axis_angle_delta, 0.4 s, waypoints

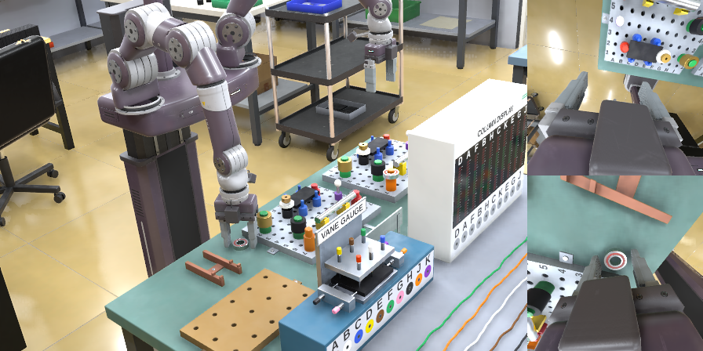R 414 -218 14, -1 -1 -100, -87 -49 1, 56. L 403 423 216, 0 0 -100, 0 -100 0, 94. Base. Camera 1440 -1141 892, -63 63 -46, 74 67 -10

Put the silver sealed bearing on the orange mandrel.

right position: 0.0 -0.1 0.0; rotation: -0.43 0.90 -0.06 0.1; gripper: 2.8
left position: 0.0 0.0 0.0; rotation: 0.84 0.54 -0.03 0.1
base: 0.0 0.0 0.0
